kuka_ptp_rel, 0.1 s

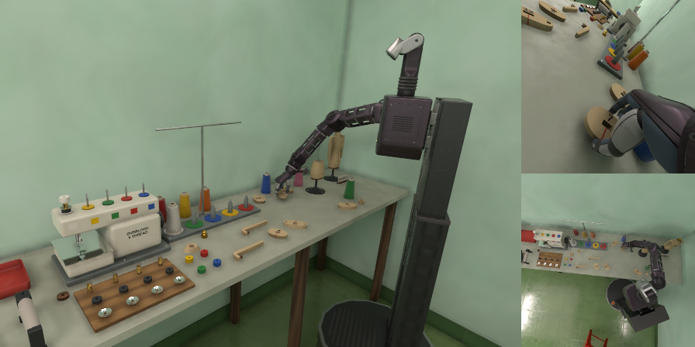R joints 77 29 -136 63 9 14 83, 544 -142 27, -1 4 -100, 62 78 2, 26, tips 13 14 104, 12 69 105, 5 37 54, -8 35 48, -18 34 44. Torso joints 759. Base. Camera 91 1348 625, 34 -89 -30, -93 -37 5

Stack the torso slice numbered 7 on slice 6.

PTP_REL {A1 -1.16, A2 2.74, A3 2.81, A4 6.84, A5 0.52, A6 -8.62, A7 0.14}
GRIP(11.7)
